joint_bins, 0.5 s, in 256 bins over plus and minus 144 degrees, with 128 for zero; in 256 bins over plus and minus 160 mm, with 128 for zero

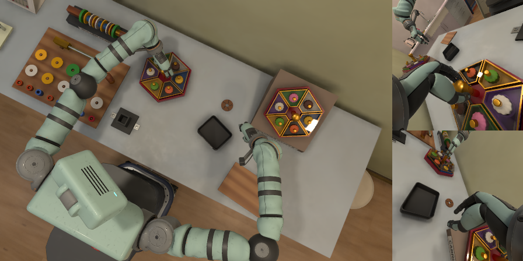R joints 112 96 -103 103 137 -51 -16, 543 -328 152, 0 1 -100, 70 72 0, 10, tips 12 23 104, 13 56 105, 5 36 62. L joints 95 27 -52 35 143 -112 -47, 638 68 100, 0 0 -100, 36 93 0, 35, tips 15 -15 104, 18 -62 105, 4 -63 105. Torso joints 152. Base. Camera 302 -224 1279, 15 5 -99, 46 -89 2

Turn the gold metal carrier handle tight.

128 128 128 128 128 128 128 34 128 128 128 128 128 128 128 128 128 122 140 125 156 110 156 155 114 127 128 128 127 127 128 128 128 128 128 128 128 128
